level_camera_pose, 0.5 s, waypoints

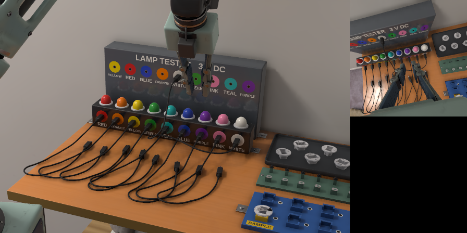R 60 428 1083, 13 90 41, 96 -1 -28, 22. Camera 610, 1 42 91, 100 -2 0
R515607521513590541596499472022

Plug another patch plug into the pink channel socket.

R526615496511591541597499475022
